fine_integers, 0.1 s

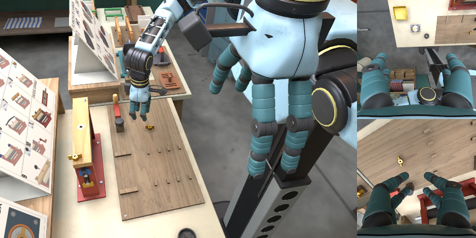R 342 -249 949, 0 0 -100, 34 94 0, 28, tips 19 -22 131, 19 22 131, -19 22 131, -19 -22 131. L 272 280 1418, 0 0 -100, 0 -100 0, 112, tips 19 66 131, 19 -66 131, -19 -66 131, -19 66 131. Base. Camera 418 487 1636, -21 -69 -69, -97 22 7
34167,-24894,94911,-5472,-30932,-11,2846,1859,-2228,13129,1857,2238,13097,-1857,2204,13121,-1857,-2249,13116,27151,28048,141825,31400,15,-34,11170,1856,6611,13104,1857,-6607,13105,-1857,-6607,13105,-1857,6614,13101,0,0,0

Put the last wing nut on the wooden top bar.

30962,-28922,91073,-3564,-31126,65,2857,1859,-2287,13135,1857,2284,13103,-1857,2267,13122,-1857,-2247,13100,27169,28056,141821,31402,14,-28,11170,1856,6611,13104,1857,-6607,13105,-1857,-6607,13105,-1857,6614,13101,2,3,1
